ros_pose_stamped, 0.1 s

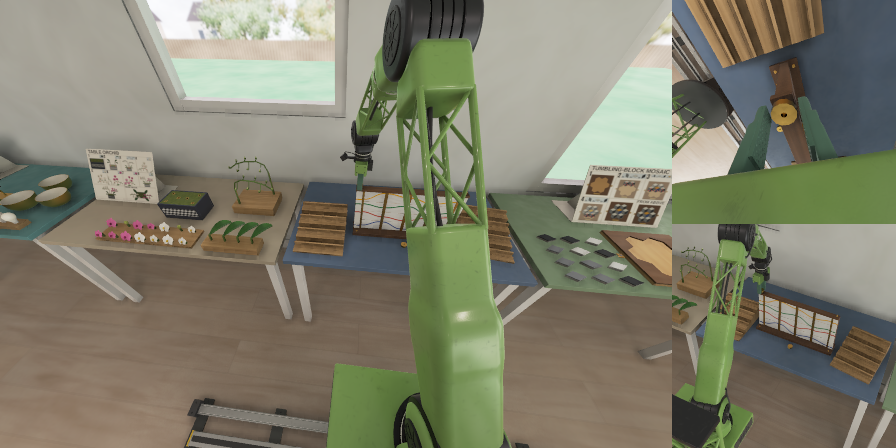R 859 192 1011, 0 0 -100, 100 -4 0, 36. Base. Camera 21 204 1588, 71 8 -70, 11 -99 0
pose: {position: {x: 0.8591, y: 0.1918, z: 1.0107}, orientation: {x: -0.722, y: -0.692, z: 0.000, w: 0.000}}
gripper: {position: 0.0362}
base: {forward: 0.0000, left: 0.0000, turn_left: 0.000}

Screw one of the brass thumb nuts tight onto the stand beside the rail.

pose: {position: {x: 0.8591, y: 0.1918, z: 1.0109}, orientation: {x: -0.594, y: -0.804, z: 0.000, w: 0.000}}
base: {forward: 0.0000, left: 0.0002, turn_left: 0.000}
